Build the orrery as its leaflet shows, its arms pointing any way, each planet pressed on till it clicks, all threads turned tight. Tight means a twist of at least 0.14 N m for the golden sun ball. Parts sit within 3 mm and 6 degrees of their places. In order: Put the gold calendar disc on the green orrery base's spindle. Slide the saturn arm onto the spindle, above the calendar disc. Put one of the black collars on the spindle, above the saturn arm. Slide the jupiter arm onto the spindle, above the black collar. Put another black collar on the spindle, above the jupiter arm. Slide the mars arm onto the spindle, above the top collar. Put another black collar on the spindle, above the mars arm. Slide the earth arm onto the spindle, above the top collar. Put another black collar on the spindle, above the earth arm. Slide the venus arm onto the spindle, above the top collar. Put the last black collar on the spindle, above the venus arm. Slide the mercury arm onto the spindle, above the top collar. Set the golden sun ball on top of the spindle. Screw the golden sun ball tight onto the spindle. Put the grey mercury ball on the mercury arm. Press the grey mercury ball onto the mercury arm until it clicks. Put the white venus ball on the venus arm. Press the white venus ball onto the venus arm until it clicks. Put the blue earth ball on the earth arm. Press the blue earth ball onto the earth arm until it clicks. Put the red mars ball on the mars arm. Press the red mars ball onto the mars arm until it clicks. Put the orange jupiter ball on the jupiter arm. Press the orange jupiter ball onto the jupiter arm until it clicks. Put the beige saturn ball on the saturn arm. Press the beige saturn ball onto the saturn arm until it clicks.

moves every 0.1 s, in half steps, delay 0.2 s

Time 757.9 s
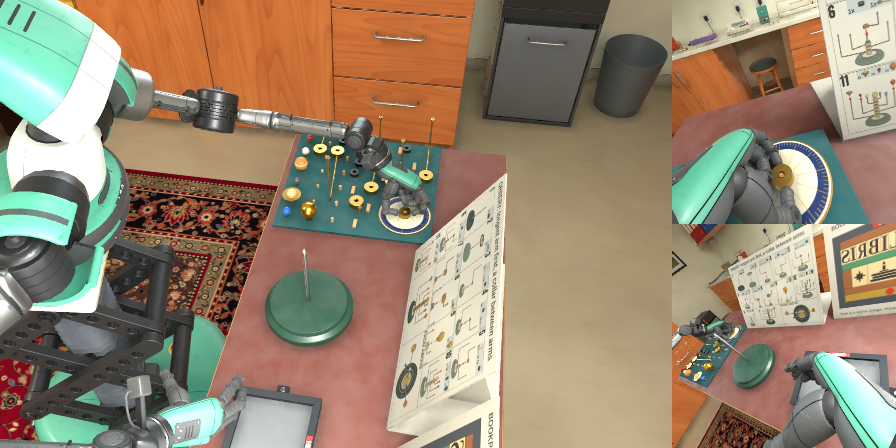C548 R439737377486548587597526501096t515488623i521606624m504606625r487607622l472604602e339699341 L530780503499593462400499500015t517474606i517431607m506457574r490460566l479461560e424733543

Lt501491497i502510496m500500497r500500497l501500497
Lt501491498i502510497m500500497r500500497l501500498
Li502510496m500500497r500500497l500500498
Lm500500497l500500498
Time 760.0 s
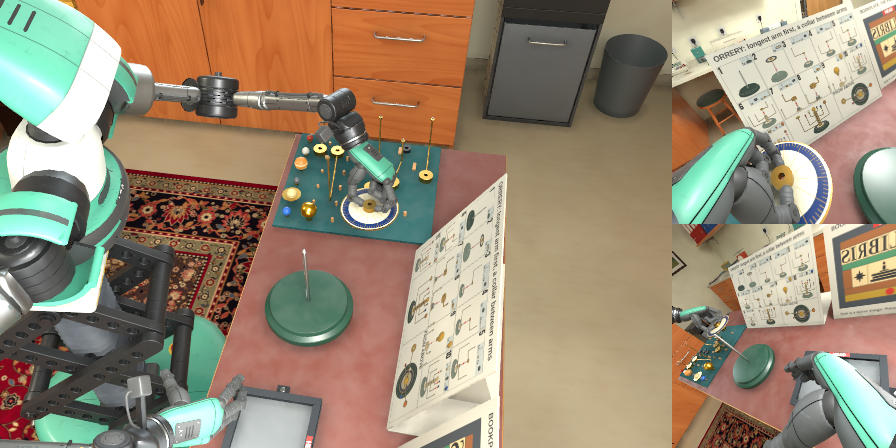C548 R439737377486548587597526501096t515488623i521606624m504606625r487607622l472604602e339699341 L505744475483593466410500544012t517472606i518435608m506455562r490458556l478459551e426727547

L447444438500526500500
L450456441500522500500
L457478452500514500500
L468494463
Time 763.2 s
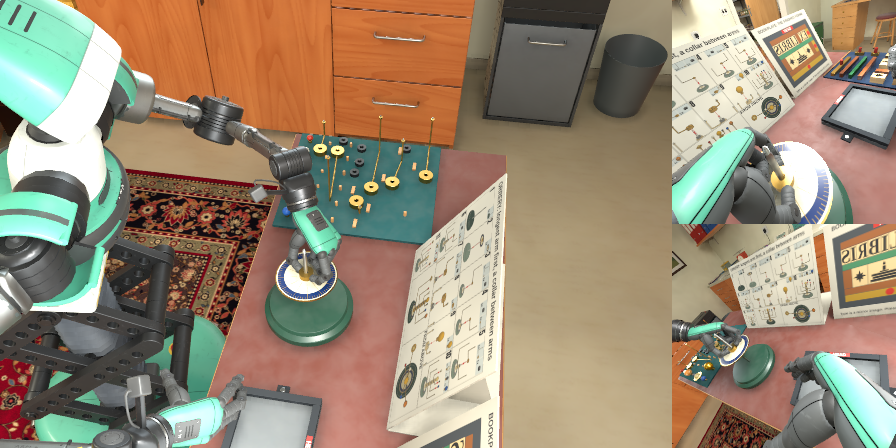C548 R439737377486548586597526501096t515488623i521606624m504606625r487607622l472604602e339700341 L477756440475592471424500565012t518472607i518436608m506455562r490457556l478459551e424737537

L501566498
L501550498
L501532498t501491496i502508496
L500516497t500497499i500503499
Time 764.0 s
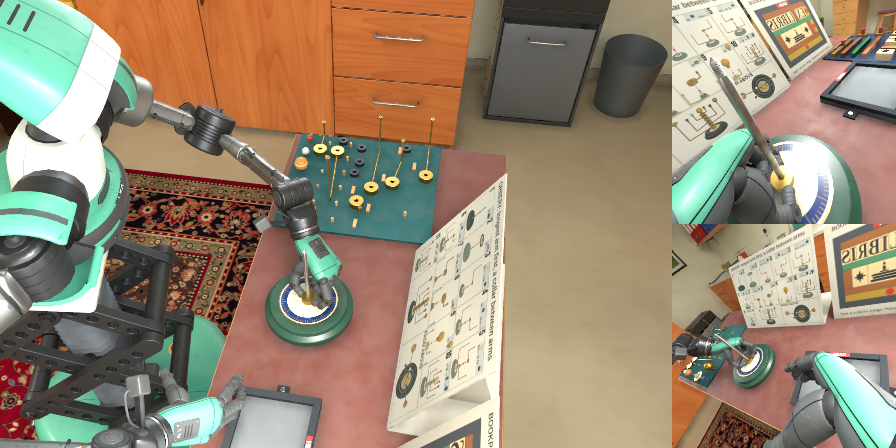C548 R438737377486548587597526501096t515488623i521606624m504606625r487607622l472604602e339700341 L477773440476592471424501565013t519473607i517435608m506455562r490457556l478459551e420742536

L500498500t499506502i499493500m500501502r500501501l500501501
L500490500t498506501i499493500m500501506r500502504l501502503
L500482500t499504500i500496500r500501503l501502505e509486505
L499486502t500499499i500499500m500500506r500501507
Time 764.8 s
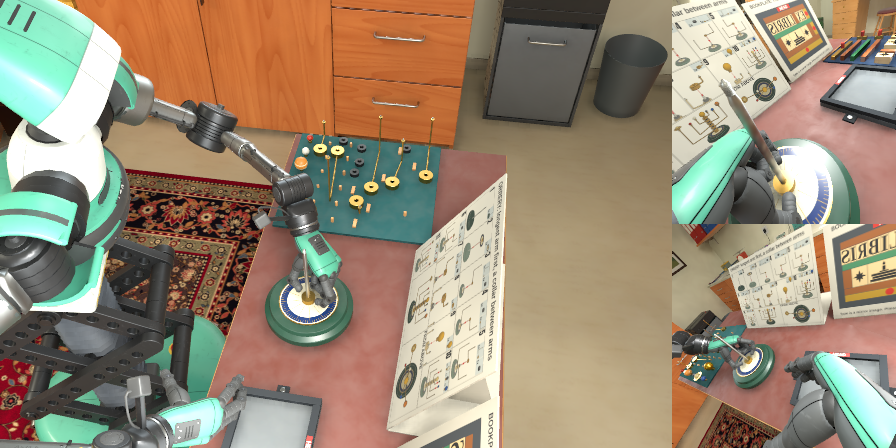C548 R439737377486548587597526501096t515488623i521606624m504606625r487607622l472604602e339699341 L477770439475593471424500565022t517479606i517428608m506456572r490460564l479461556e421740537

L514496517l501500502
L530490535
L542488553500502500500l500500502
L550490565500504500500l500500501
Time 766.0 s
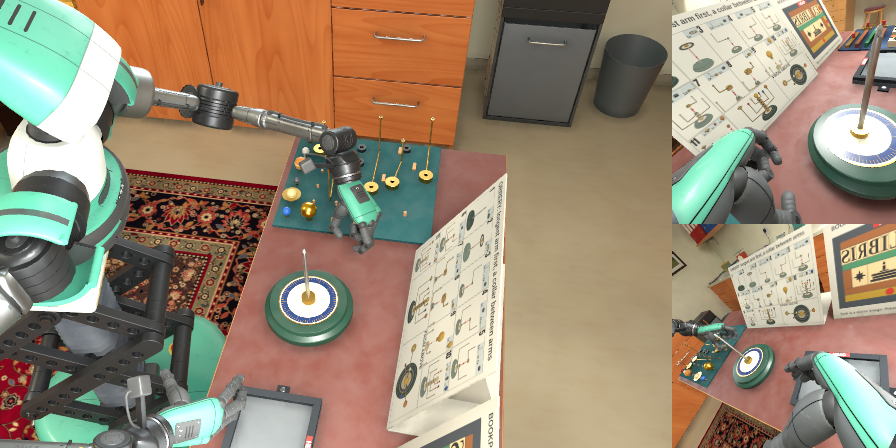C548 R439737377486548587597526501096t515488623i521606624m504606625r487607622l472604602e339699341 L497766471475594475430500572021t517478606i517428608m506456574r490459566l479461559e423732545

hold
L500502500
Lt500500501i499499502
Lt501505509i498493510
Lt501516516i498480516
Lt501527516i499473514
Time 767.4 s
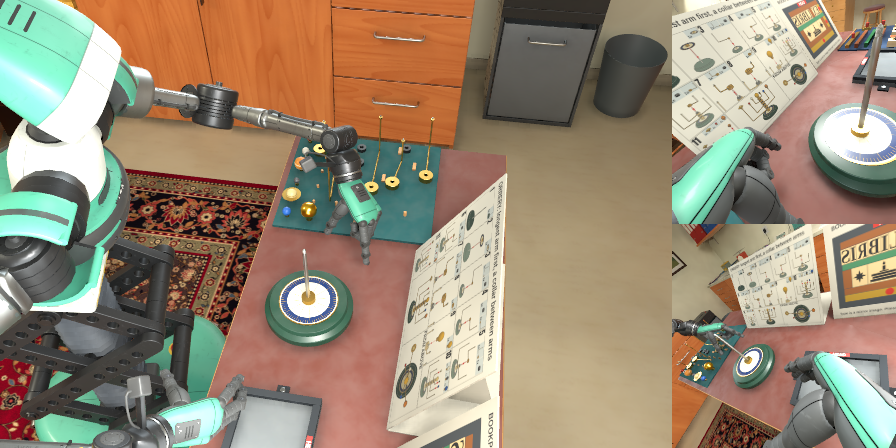C548 R439737377486548587597526501096t515488623i521606624m504606625r487607622l472604602e339699341 L497766471474594475431500572071t515511623i516395624m506456574r490459566l479461559e424732545

L539484566503508497500t500487500i500513500
L545492587503512497500t500487500i500513500
L540496596501512498500t500492500i500513500
L532494599501512498500t500493500i500506500
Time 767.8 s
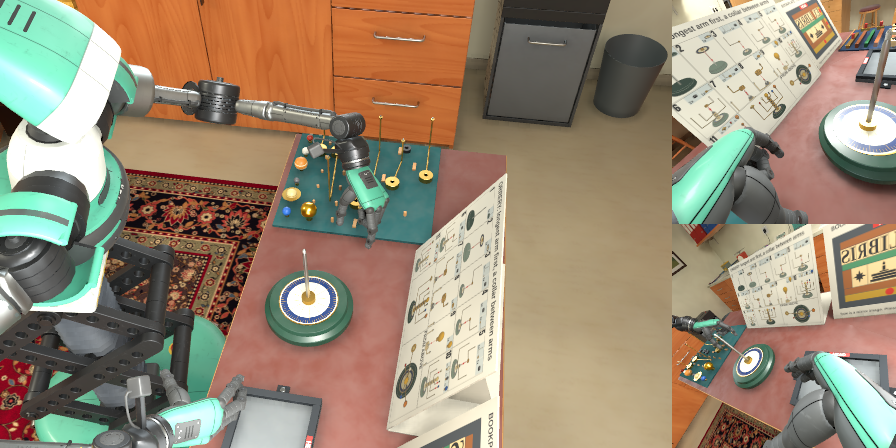C548 R439737377486548587597526501096t515488623i521606624m504606625r487607622l472604602e339699341 L503762482475594478434500575044t515493624i515413625m506456574r490459566l479461559e426728546

L522494602503512497500t500496500i500505500
L511496603504512498500
L500498604504512498500t500497500
L490498603503512497500i500504500e492476532
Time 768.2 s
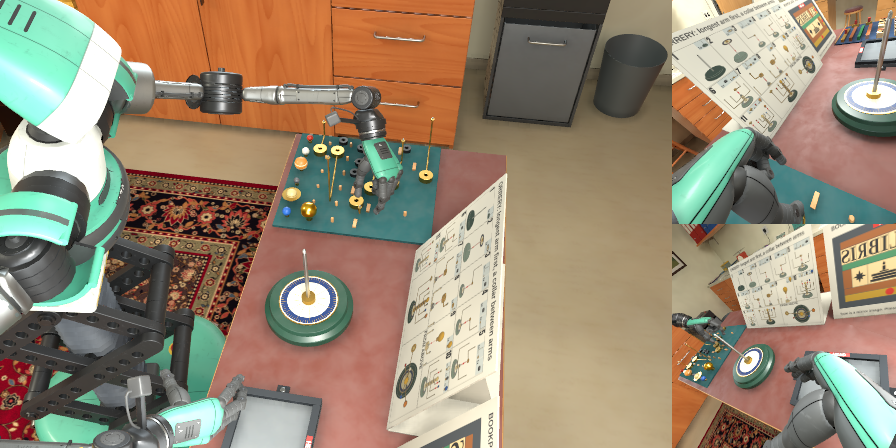C548 R439737377486548587597526501096t515488623i521606624m504606625r487607622l472604602e339699341 L509761504474595481441500581030t515485624i515422625m506456574r490459566l479461559e428722548

L480498603503510497500t500501500i500501500e485480537
L473498602503510497500t500497500i500504500e481484536
L465500598501510498500t500499500i500499500
L458502595501510498500t500499500
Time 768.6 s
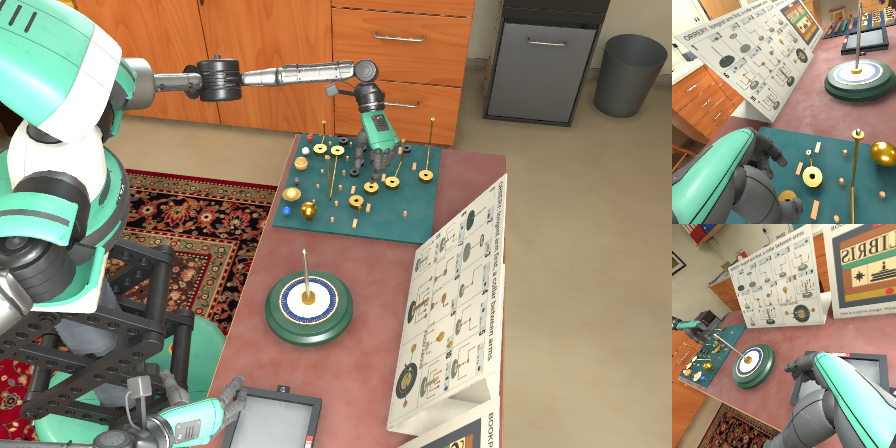C548 R439737377486548587597526501096t515488623i521606624m504606625r487607622l472604602e338699341 L506760526475596485448500585027t515483624i515425625m506456574r490459566l479461559e425718555

L454500594501510498500
L448502592503510500500
L446504588503508500500
L454510571501508498500
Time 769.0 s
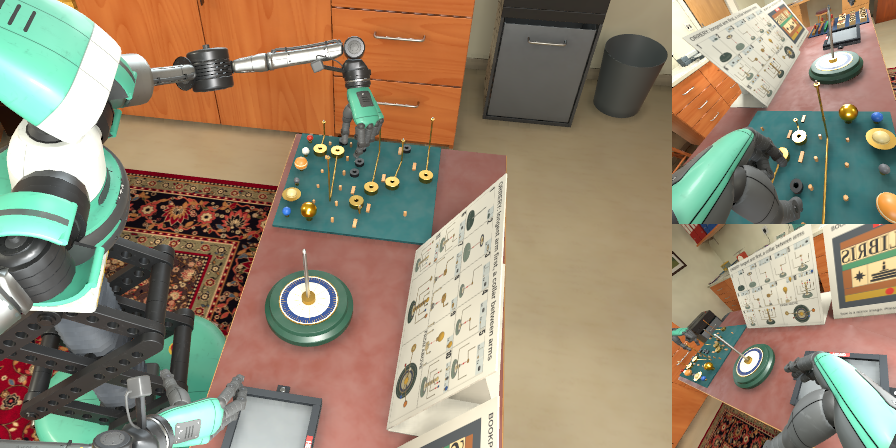C548 R439737377486548587597526501096t515488623i521606624m504606625r487607622l472604602e339699341 L497759547476596487454500589027t515482624i515425625m506456574r490460566l479461559e418717563

L473526542
L492534516
L500524503
hold
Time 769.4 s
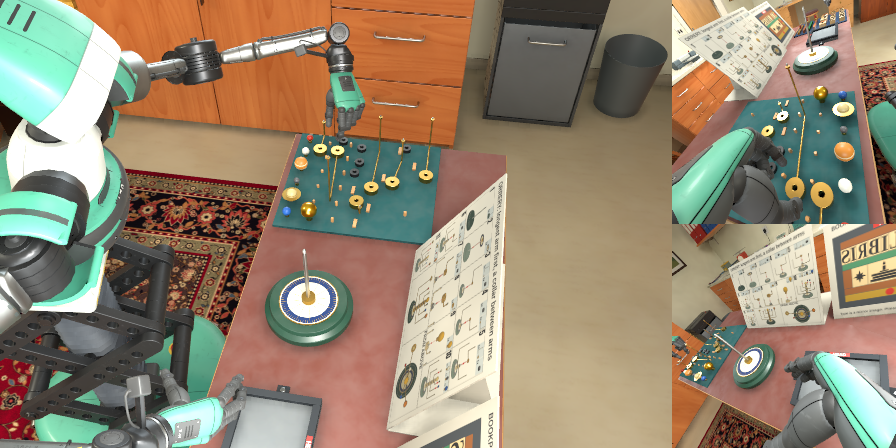C548 R439737377486548587597526501096t515488623i521606624m504606625r487607622l472604602e339699341 L489763559477597489458500591027t515482624i515425625m506456574r490459566l479461559e414718566

hold
hold
L505520494
L513538487500502500500
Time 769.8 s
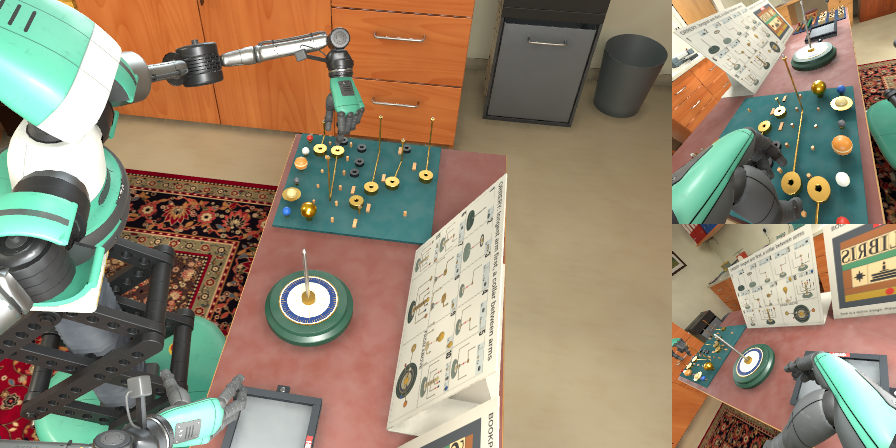C548 R439737377486548587597526501096t515488623i521606624m504606625r487607622l472604602e339699341 L489764559476597489458500591027t515482624i515425625m506456574r490459566l479461559e414718566

L514548486
L513544490t500499500
L507540495
L503530497
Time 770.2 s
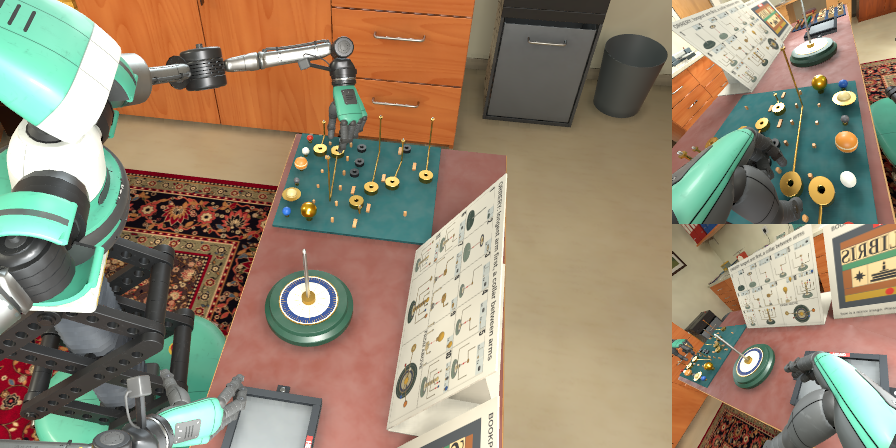C548 R439737377486548587597526501096t515488623i521606624m504606625r487607622l472604602e339699341 L491772557476596489459500591027t515482624i515425625m506456574r490459566l479461559e418720562

L500518500
hold
Lt499500500
hold
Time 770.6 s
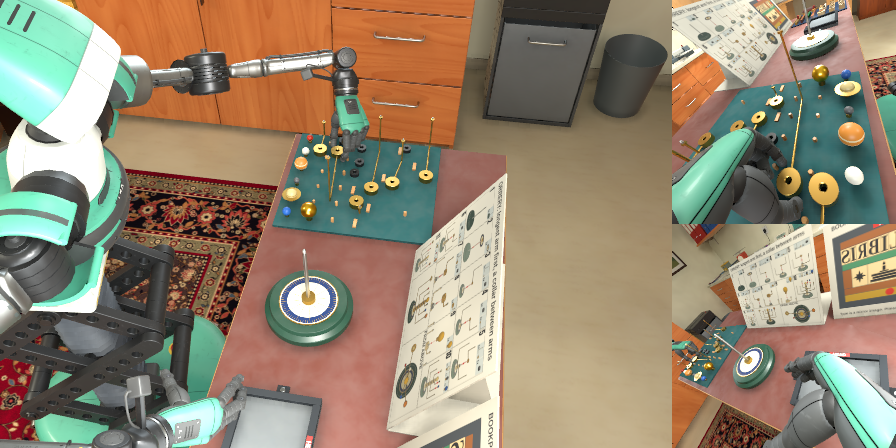C548 R438737377486548587597526501096t515488623i521606624m504606625r487607622l472604602e339699341 L492776556477597489459500591026t516482624i515425625m506456574r490460566l479461559e419721560

Lt499498500i499502500
L497506500500500500500t499495500i499504500
L497500500
Li500505500
L499500502t500496500i500505500
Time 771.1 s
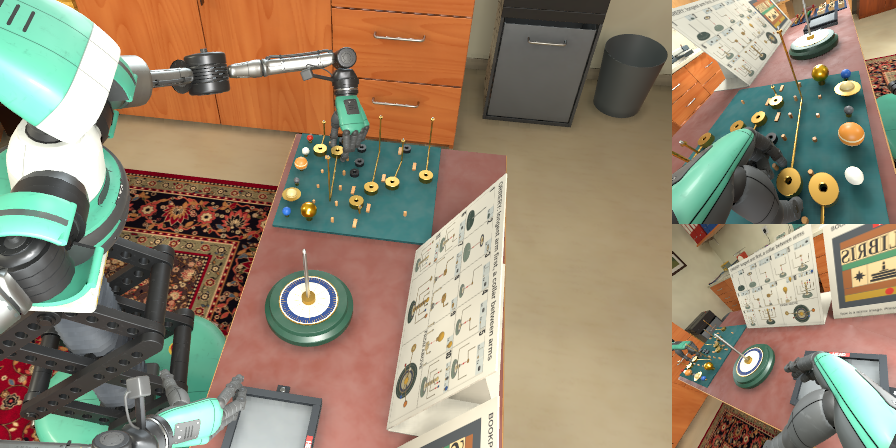C548 R439737377486548587597526501096t515488623i521606624m504606625r487607622l472604602e339699341 L492776556477597490459500591025t515481624i515425625m506456574r490460566l479461559e418721561

Lt500496500i500505500
Lt500496500i500505500
Lt500501500i500505500
Lt501496499i501504499
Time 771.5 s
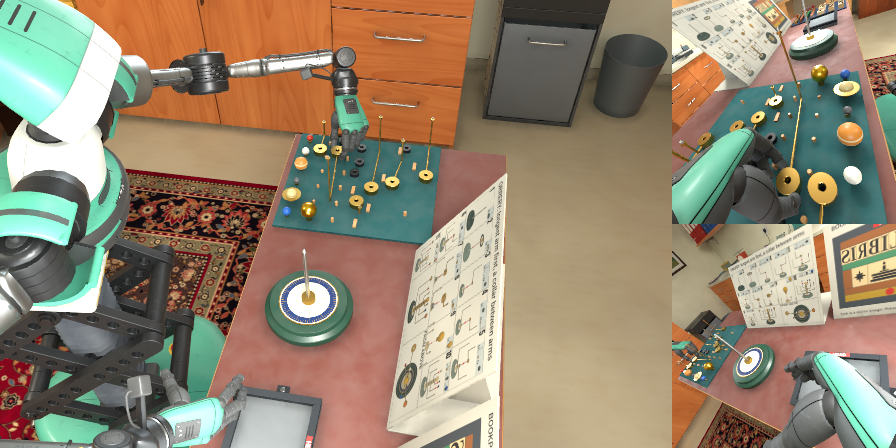C548 R439737377486548587597526501096t515488623i521606624m504606625r487607622l472604602e339699341 L492775557477597490459500591018t515476624i515431625m506456574r490460566l479461559e418721561

Lt501485496i502514496m500500498r500500498l500500498
Lt502474492i503522492m500500497r500500497l501500497
Lt503472491i504525491
Li504525491m500500497r500500497l501499497
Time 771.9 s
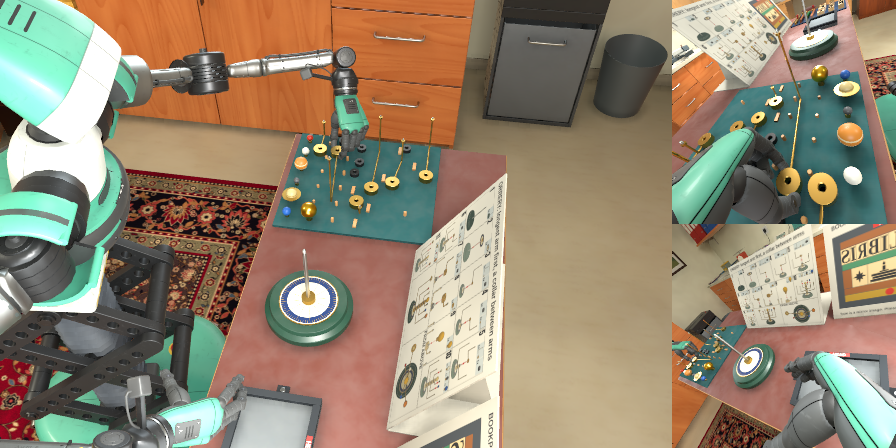C548 R439737377486548587597526501096t515488623i521606624m504606625r487607622l472604602e339699341 L492775557476597490459500591015t515475624i515433625m506456573r490460565l478461559e418721561

Lm500500497r500500497
L500498500t502474491m500500497l501499498
L500480500m500500497r500500497l500500498
L499462494e490486518
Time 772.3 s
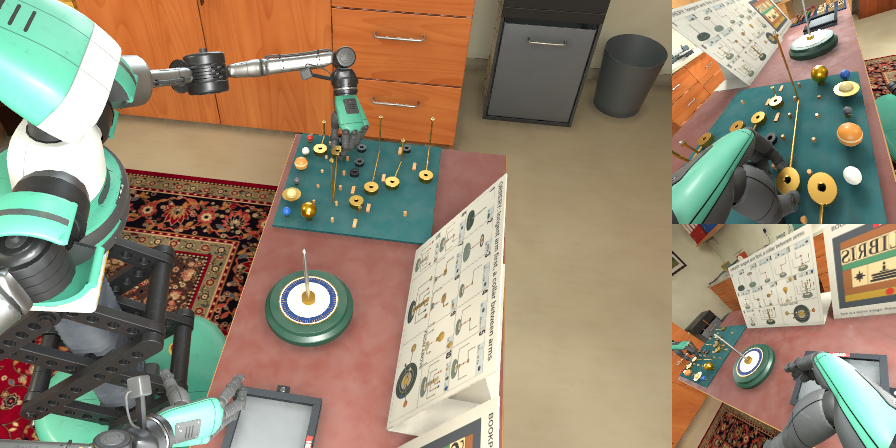C548 R439737377486548587597526501096t515488623i521606624m504606625r487607622l472604602e339699341 L492775557476597490459500591014t515474624i515434625m506456570r490460561l479460555e418721561

L498448467500496500500m500500497r500499497l500500498
L494444438500492500500
L492450416500490500500i505526490m500500497r500499498l500499498
L492458403498488499500
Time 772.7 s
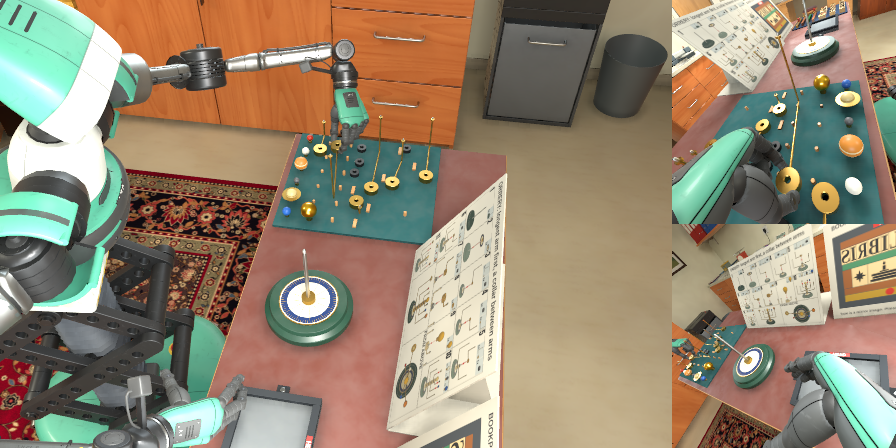C548 R439737377486548587597526501096t515488623i521606624m504606625r487607622l472604602e339700341 L491767552477597490457499590014t515474624i515433625m506456566r490459559l479460553e414720566

L492462397497488500500
L492462397497488500500m500499498r500499499l500499499
L493464398500488500500e500498500
L493464398500488500500
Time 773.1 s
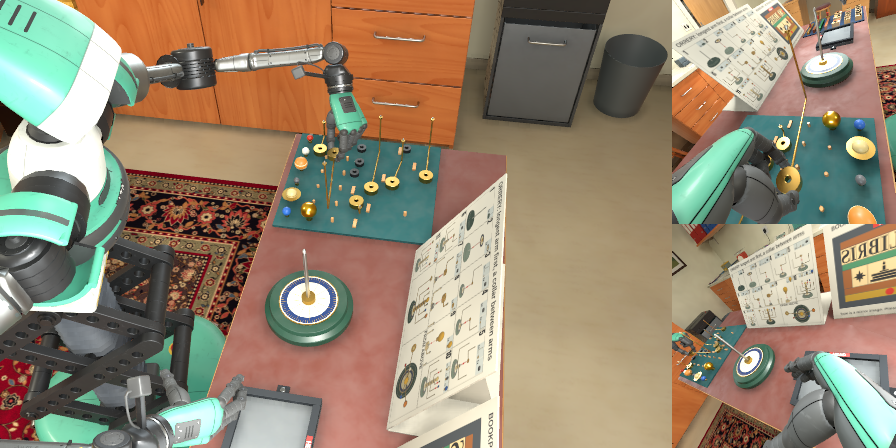C548 R439737377486548587597526501096t515488623i521606624m504606625r487607622l472604602e339700341 L490757531478597488450500587014t514473624i518433625m506456564r490459557l478459551e410722568

L492462397497488500500t505475492r499499499
L492462397497488500500
L492460400498486499500
L492462400498486499500
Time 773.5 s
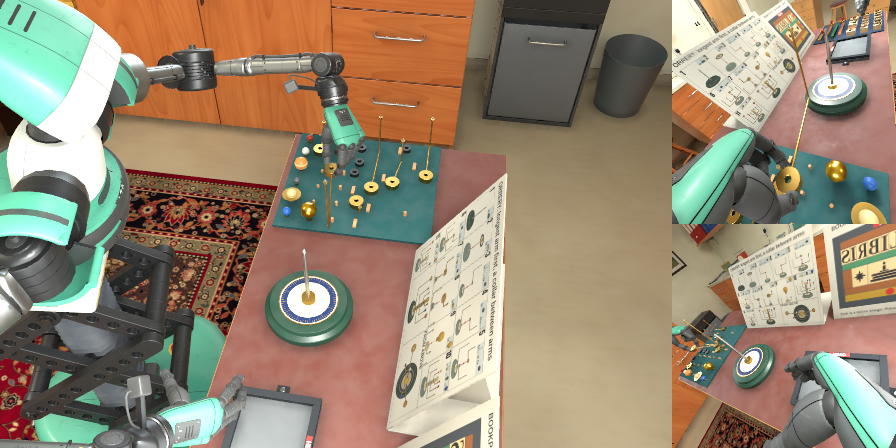C548 R439737377486548587597526501096t515488623i521606624m504606625r487607622l472604602e339699341 L488749509479597486443499582014t514473624i518433625m506455562r490457556l478458551e412723565

L490464399500488500500
L492462397500488500500t505474491i501526490
L492462397500488500500
L493462398498488499500e544486456
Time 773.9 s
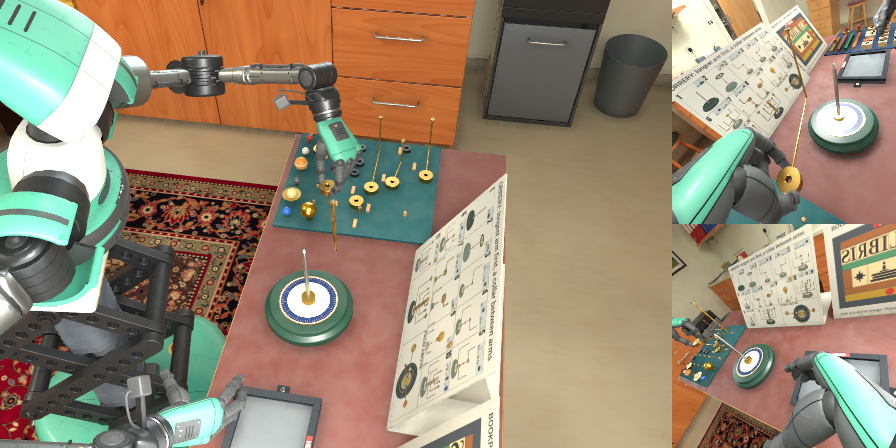C548 R439737377486548587597526501096t515488623i521606624m504606625r487607622l472604602e339699341 L487740487480597484435499576014t515474624i518433625m506455562r490457556l478458551e420723559

L492462400498488499500
L490462399498488499500
L486466400500488500500
L484470406500490500500
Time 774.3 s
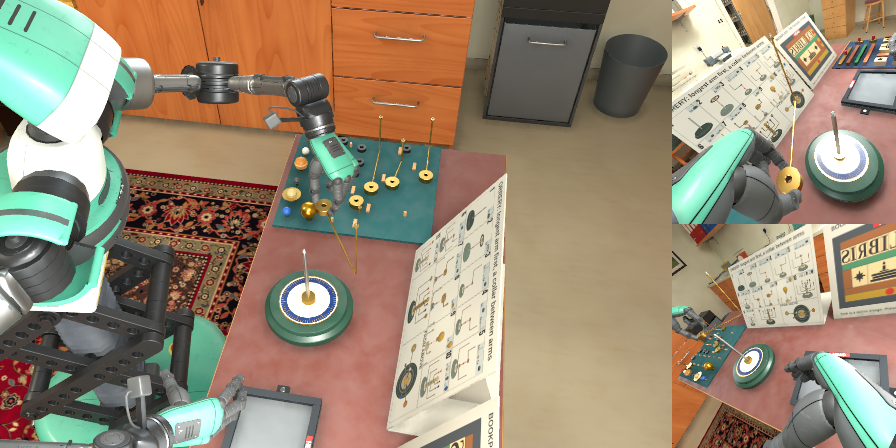C548 R439737377486548587597526501096t515488623i521606624m504606625r487607622l472604602e339699341 L486732465482597482429500570015t518474624i515434625m506455562r490457556l478458551e429720548

L479484425498492499500
L475498448
L482502475t501474491
hold
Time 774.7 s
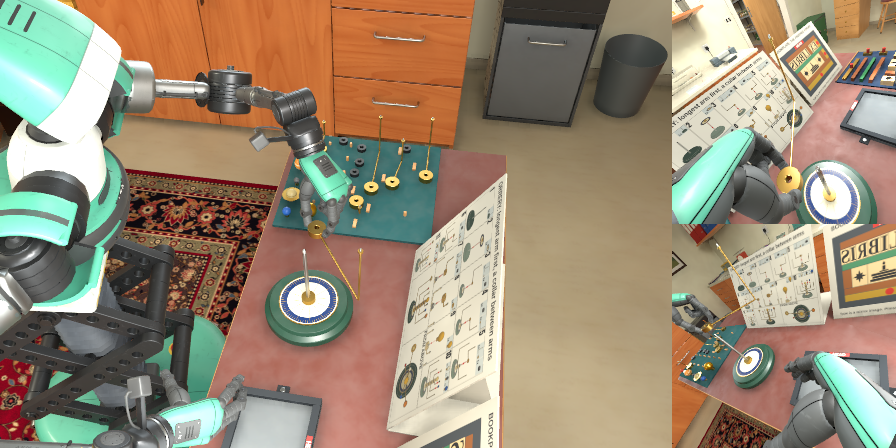C548 R439737377486548587597526501096t515488623i521606624m504606625r487607622l472604602e339699341 L482727447483597481424500565014t518474624i515434625m506455562r490457556l478458551e435718538

hold
hold
Lt500474491
L498502499
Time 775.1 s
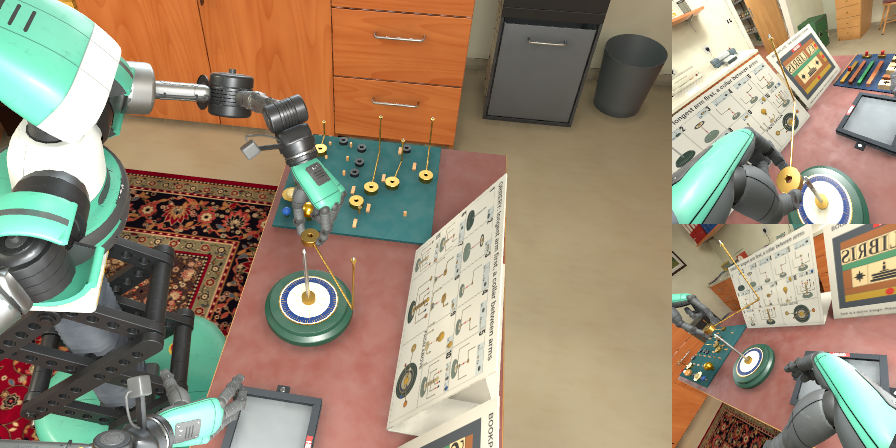C548 R439737377486548587597526501096t515488623i521606624m504606625r487607622l472604602e339699341 L481727445483597480424500565014t518474624i515434625m506455562r490457556l478458551e435718537

L490502490
L483502480
L484506482
L490508487
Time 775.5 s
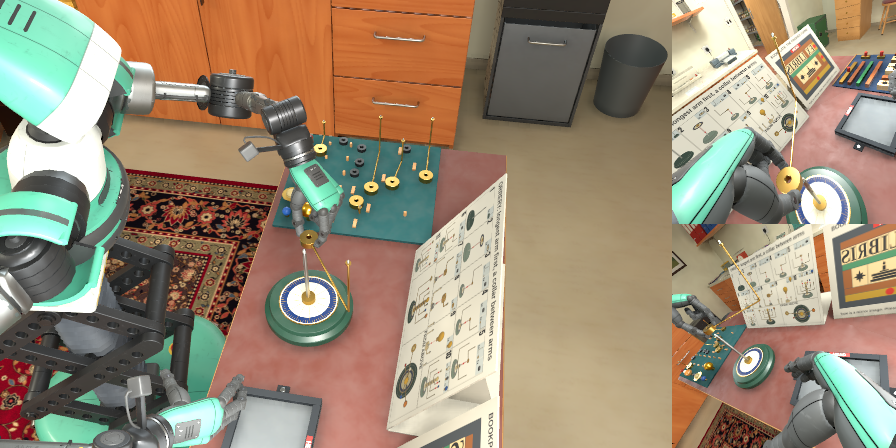C548 R439737377486548587597526501096t515488623i521606624m504606625r487607622l472604602e339699341 L479727443483597480424500565014t517474624i515433625m506455562r490457556l478458551e435719536

L495510493
L497510497
L499510502
L500510500
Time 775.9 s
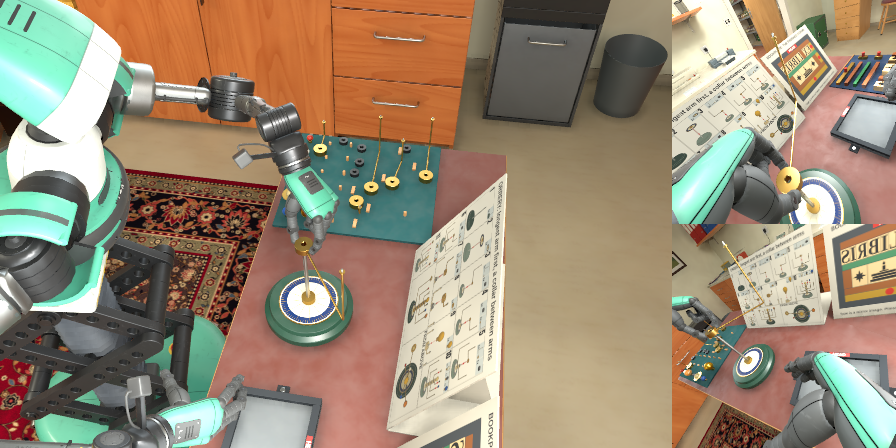C548 R439737377486548587597526501096t515488623i521606624m504606625r487607622l472604602e339699341 L477729441483597480424500565014t517474624i515433625m506455562r490457556l478458551e435720536

L500506500t500474491
hold
hold
L500516500500506500500
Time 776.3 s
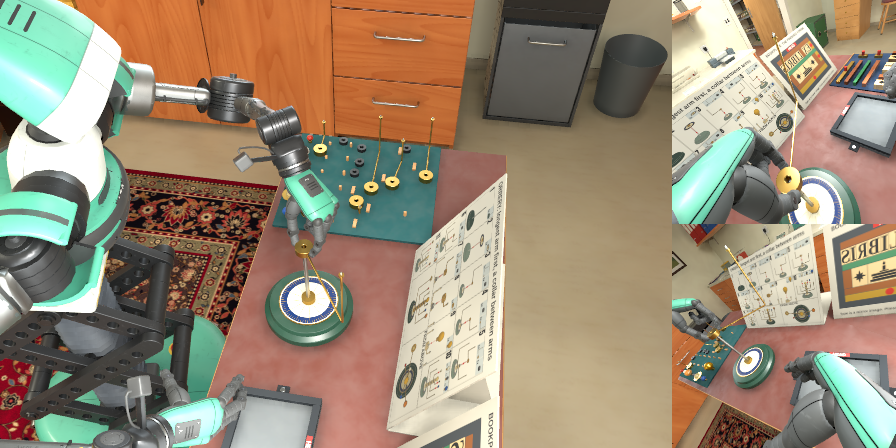C548 R439737377486548587597526501096t515488623i521606624m504606625r487607622l472604602e339699341 L478730441483597480424500565014t516474624i515433625m506455562r490457556l478458551e435720536

L500532500500514500500
L500542500500524500500
L503542500500530500500
L501542498500534500500
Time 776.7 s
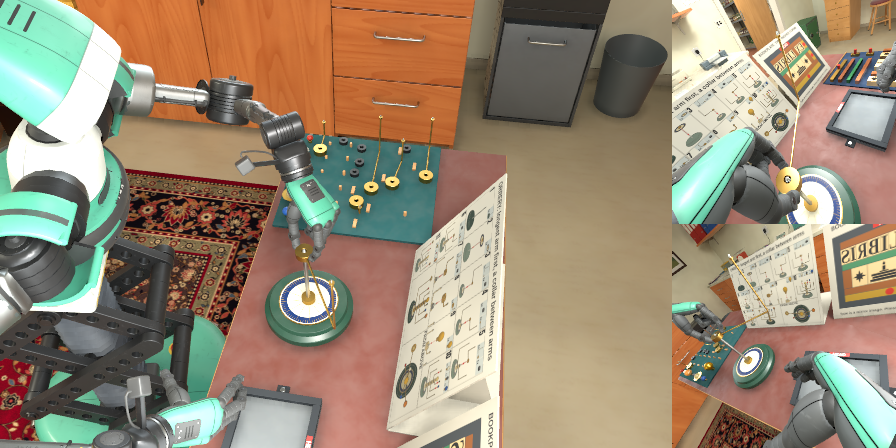C548 R439737377486548587597526501096t515488623i521606624m504606625r487607622l472604602e339699341 L477735441481597482431500572014t515473624i515433625m506455562r490457556l478458551e434722536

L501542498500536500500
L500542500500536500500
L500542500500536500500
L501542498500536500500
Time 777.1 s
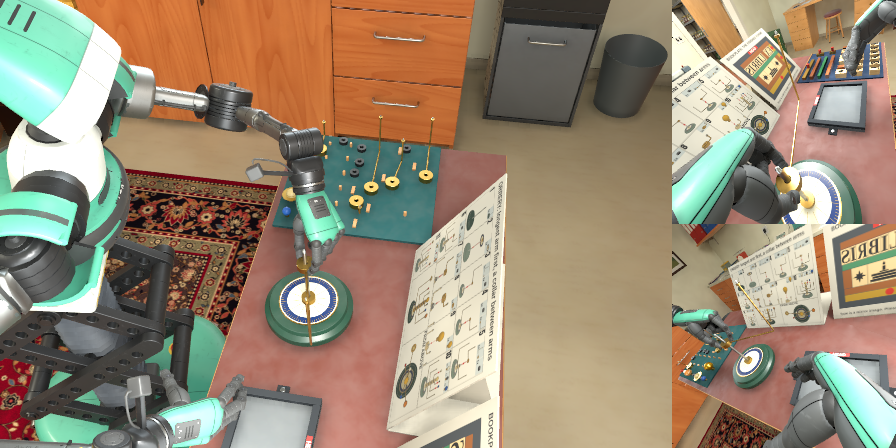C548 R439737377486548587597526501096t515488623i521606624m504606625r487607622l472604602e339699341 L477744441477597488452500588014t515473624i516433625m506455562r490457556l478458551e433725534

L501542498500534500500
L500540500500534500500
L500540500500536500500
L501542498500536500500
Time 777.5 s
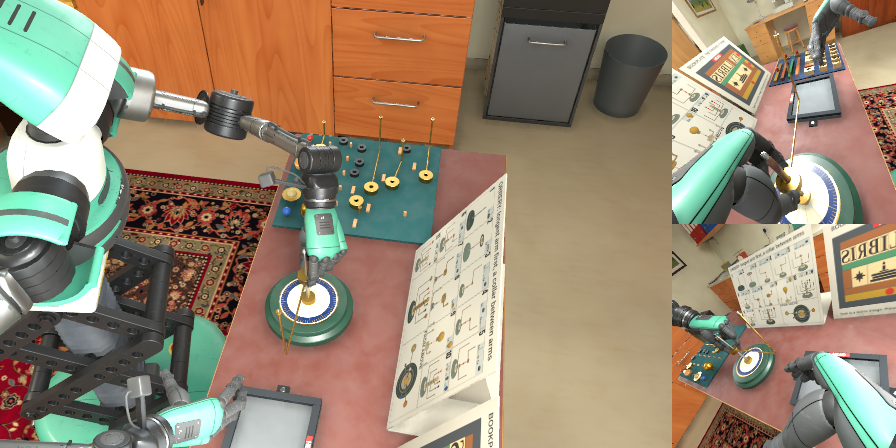C548 R439737377486548587597526501096t515488623i521606624m504606625r487607622l472604602e339699341 L477753441475597494476500597014t515473624i516433625m506455562r490457556l478458551e434727529

L501542498500534500500
L500536500501530498500
L500530500501526498500
L500526500500516500500
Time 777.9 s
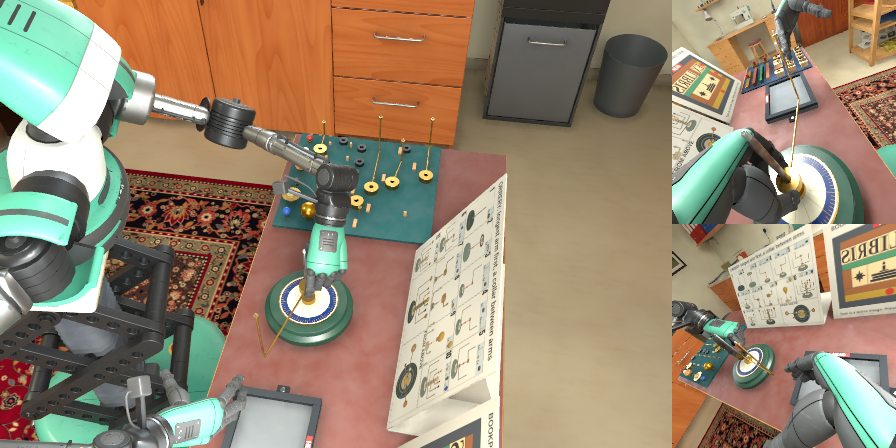C548 R439737377486548587597526501096t515488623i521606624m504606625r487607622l472604602e339699341 L477761440474597500501500600014t515473624i516433625m506455562r490457556l478458551e435727522

L502524501500506500500e504496495
L502516501500502500500
hold
hold
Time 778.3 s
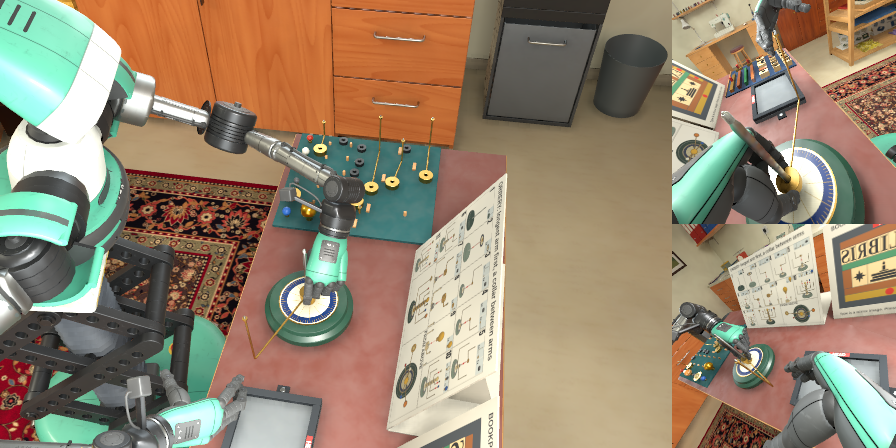C548 R439737377486548587597526501096t515488623i521606624m504606625r487607622l472604602e339699341 L477765440474597502509500600014t515473624i516433625m506455562r490457556l478458551e436726520

hold
Lt501476493i503523493
Lt500488498i501509499m500501502
Lt499511503i499489503m500501505r500501502l500501501
Lt499530501i499470500m500501508r500501504l501502503
Lt499537498i500467498m500501509r501503507l501503505
Lt501529497i501475497m500500507r500502508l500500506
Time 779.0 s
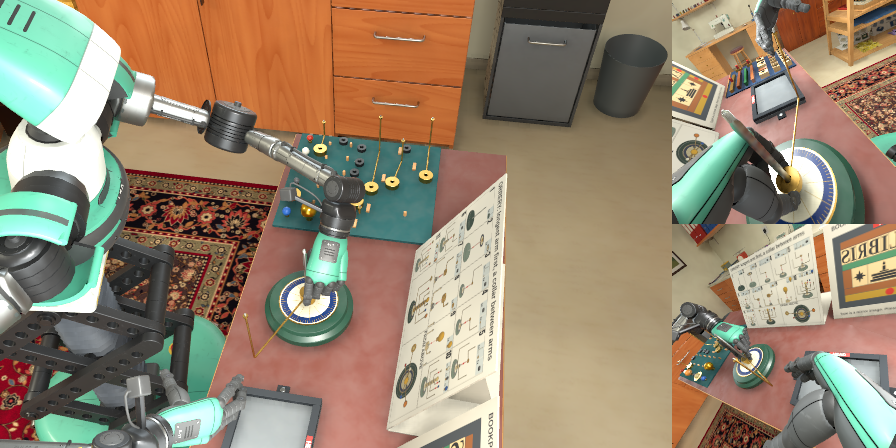C548 R439737377486548587597526501096t515488623i521606624m504606625r487607622l472604602e339699341 L478765441474597502509500600029t515483627i515422628m507456567r490458558l478459552e436726520

Li501487497r500501505l500501505
Lr500499503
Lt500501500r500500502l501501502
Lr500500501
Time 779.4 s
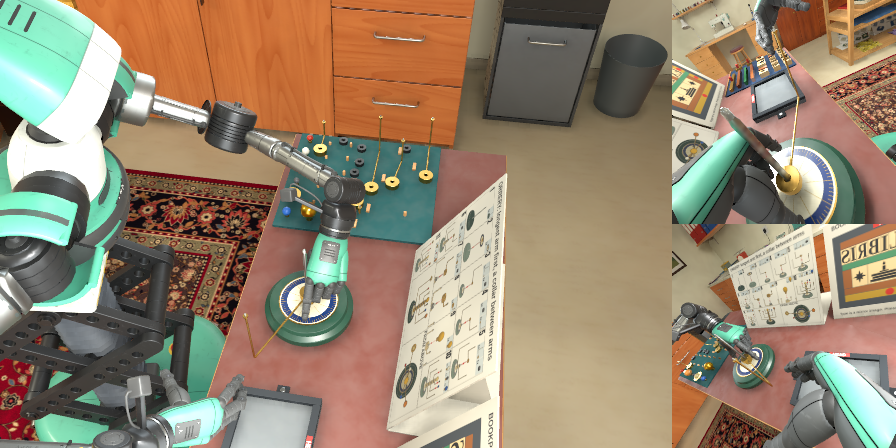C548 R439737377486548587597526501096t515488623i521606624m504606625r487607622l472604602e339699341 L478765441474597502509500600071t516511623i515396624m506456574r490460565l478461558e436726520

L510500500t500492501i500510501
L533494498t500488501i500516500
L548488508501494498500t500486501i500516496
L549490532501482498500i500513488
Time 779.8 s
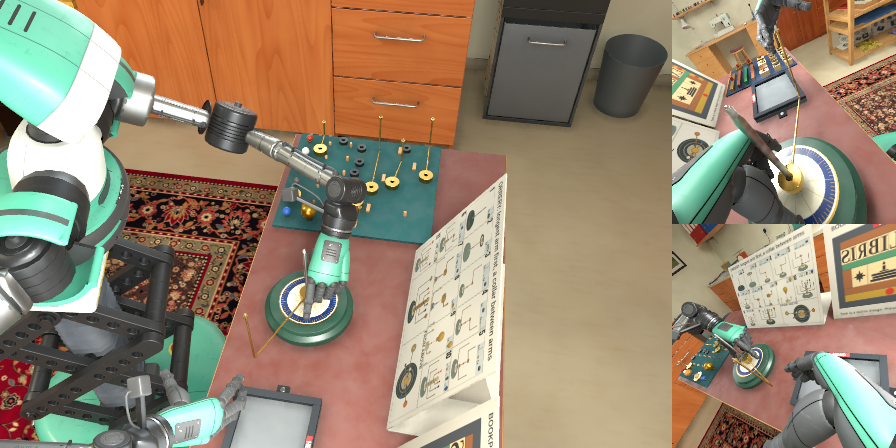C548 R439737377486548587597526501096t515488623i521606624m504606625r487607622l472604602e339699341 L481765440474597502509500600061t515506624i515405625m506456574r490460566l479461559e437725518

L538494557501472498500i501512484
L524498572498466499500i501511488
L512502577498464499500t500500497i501509494
L507504579498462499500t500495492i500503498
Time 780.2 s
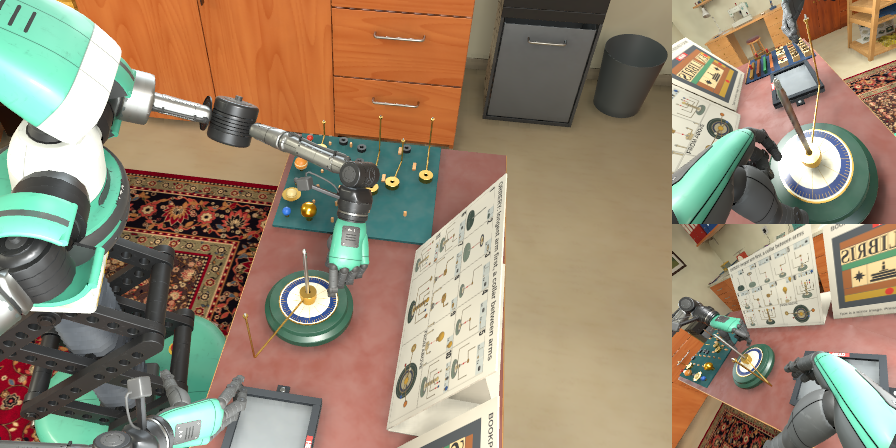C548 R439737377486548587597526501096t515488623i521606624m504606625r487607622l472604602e339699341 L489763451475597498491500600042t515496625i516423609m506456574r490460566l479461559e436725525

L509502577500462500500t500489484i500502499
L509502577500464500500t500489484i500501500e467502574
L509504577501464498500t500490488
L509504577501464498500t499501502i500502500
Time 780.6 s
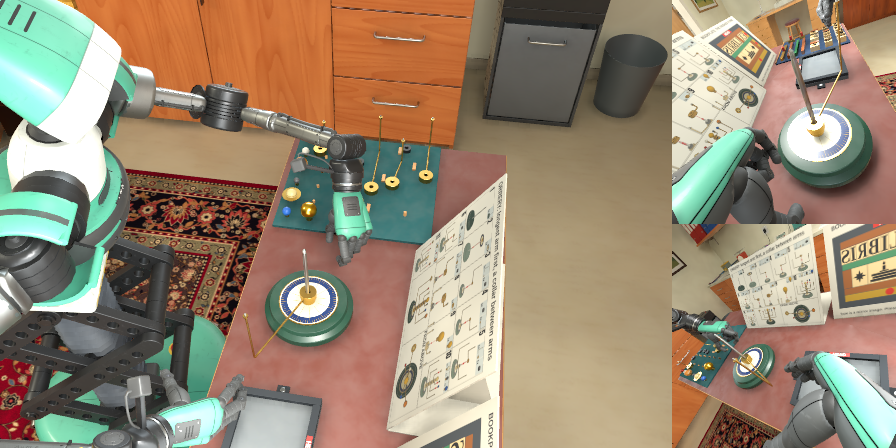C548 R439737377486548587597526501096t515488623i521606624m504606625r487607622l472604602e339700341 L491763467477597491464500593029t516485611i517427607m506456574r490460566l479461559e428728542

L509502577500464500500t500496501i501506498m500500498r500500498l500499499
L509504577500464500500t501497499i500499500m500501500r500499500l500500501
L509504577498464499500t501496497i501503499m500500499r500500499l500499500
L507504576501464498500t501493497i501507498m500500498r500499498l500500498
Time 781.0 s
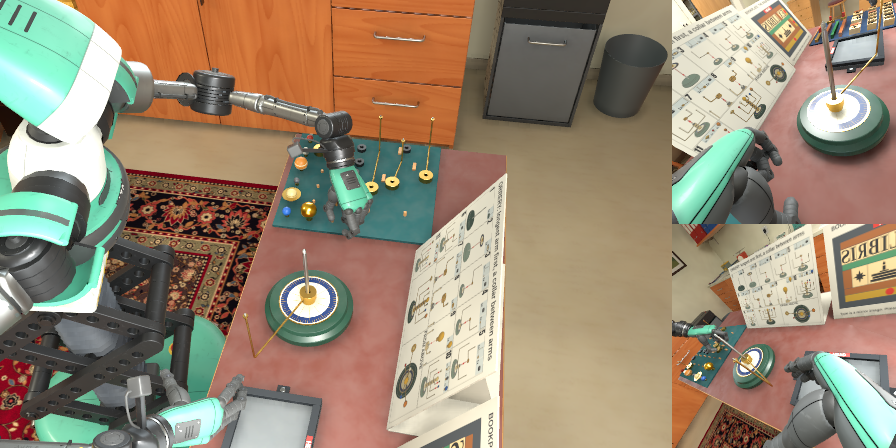C548 R439737377486548587597526501096t515488623i521606624m504606625r487607622l472604602e339700341 L493763484481597486440500580022t516481609i517431607m507456573r490460565l479461559e419728555

L507502576501464498500t500499499i499498501m500500501r500500501l500500501
L509502577500464500500l500500501
L509502577500464500500i499493502r500500502
L509504577500464500500e464478538
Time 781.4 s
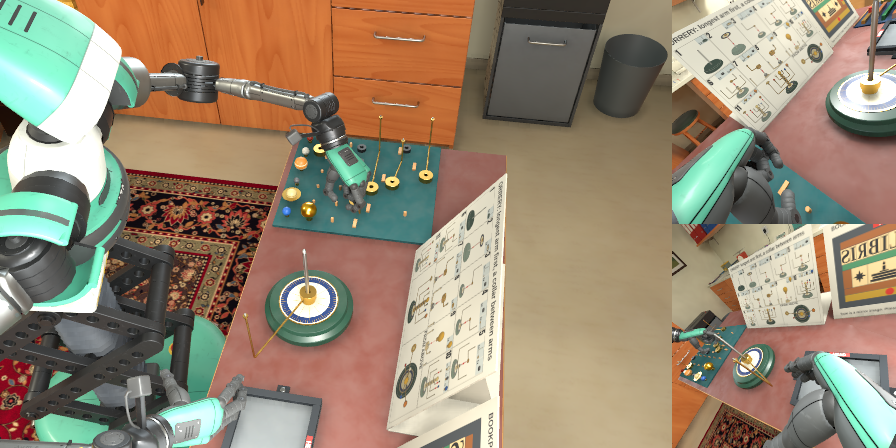C548 R439737377486548587597526501096t515488623i521606624m504606625r487607622l472604602e339700341 L495763500486597482421500561019t516477607i517430608m507457574r490460566l478461559e410726565

L507504576501464498500
L507504576501464498500
L507502576500464500500
L509502577502462501500
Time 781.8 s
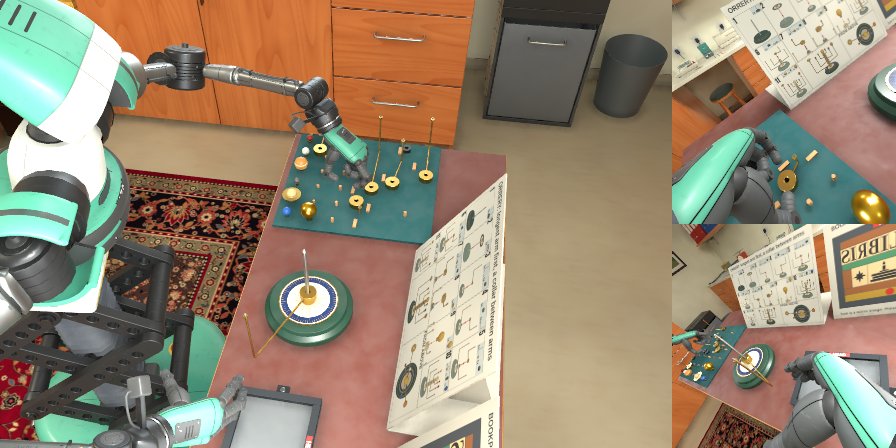C548 R439737377486548587597526501096t515488623i521606624m504606625r487607622l472604602e339700341 L496764517492598479407501537022t516478607i517427608m506457574r490459566l478461560e402723572

L509502577503462500500
L507504576501464498500
L507504576500464500500
L509502577502464501500
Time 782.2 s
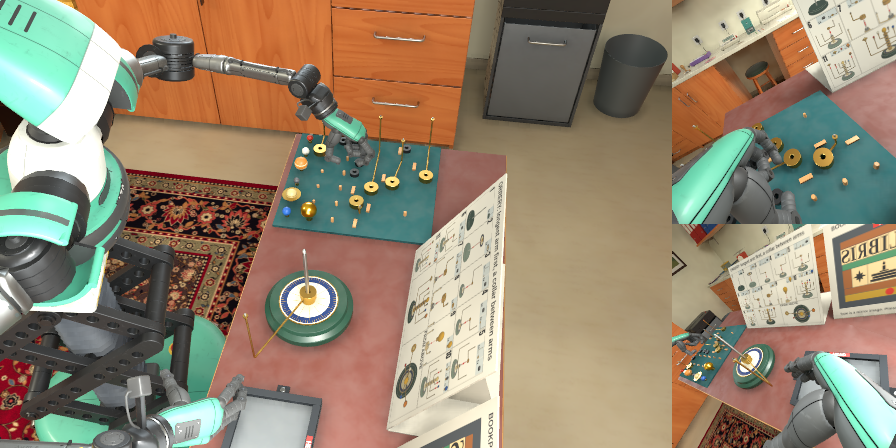C548 R439737377486548587597526501096t515488623i521606624m504606625r487607622l472604602e339700341 L498764533498598478401500510022t516478607i517427608m506457574r490459566l478461560e396719576

L509504577503464500500
L508506574501464498500
L509514564500470500500
L511530546502482501500
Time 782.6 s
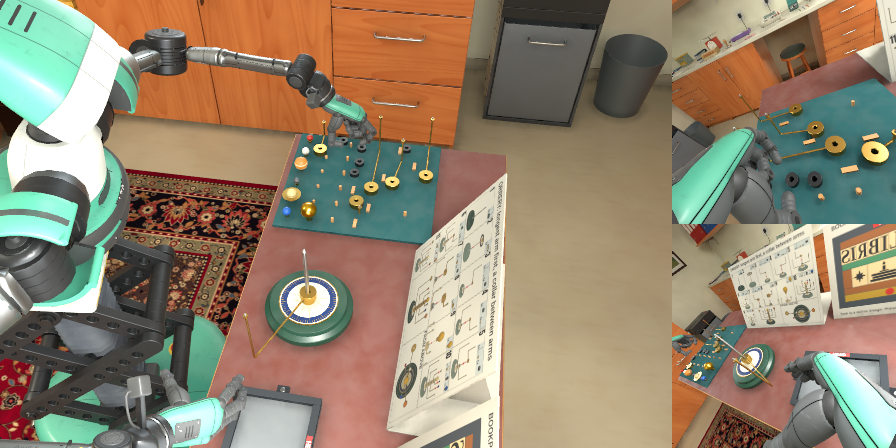C548 R439737377486548587597526501096t515488623i521606624m504606625r487607622l472604602e339700341 L500764550504598479401501483022t516478607i517427608m506457574r490459566l478461560e392717578

L511532525502492501500
L505520509
hold
L500502500501500498500
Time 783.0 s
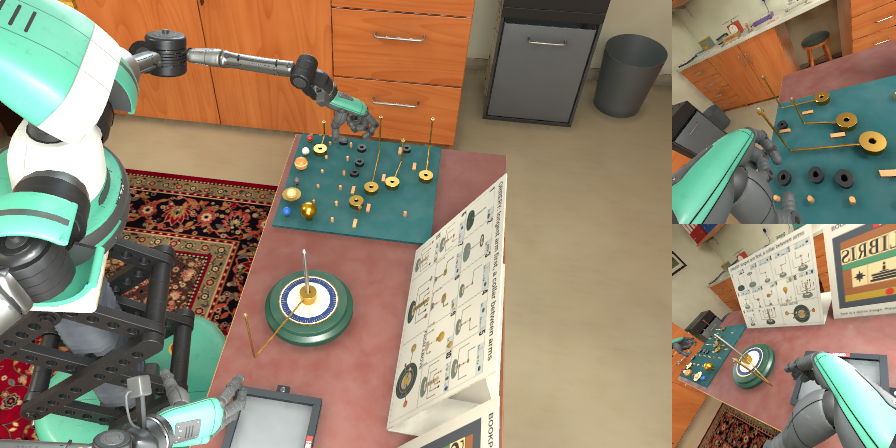C548 R439737377486548587597526501096t515488623i521606624m504606625r487607622l472604602e339700341 L502769556505598480403500475022t516478607i517427608m506457574r490459566l478461560e393719578

hold
hold
hold
L509518508
L517536517499500502500
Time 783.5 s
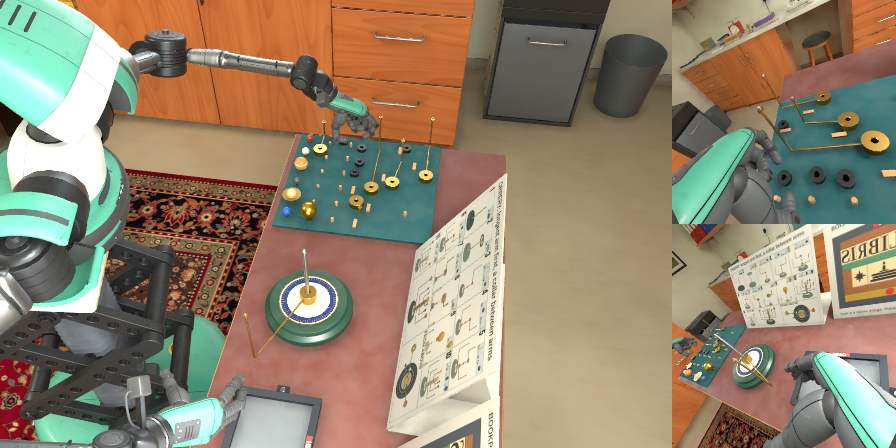C548 R439737377486548587597526501096t515488623i521606624m504606625r487607622l472604602e339700341 L502769556505598480403500475022t516478607i517427608m506457574r490459566l478461560e393719578

L520546519
L517544517t500498500i500503500
L510540510t501496499i501504499m500500499r500500499
L503532503t500498500i500502500m499500500r500501500e503502497
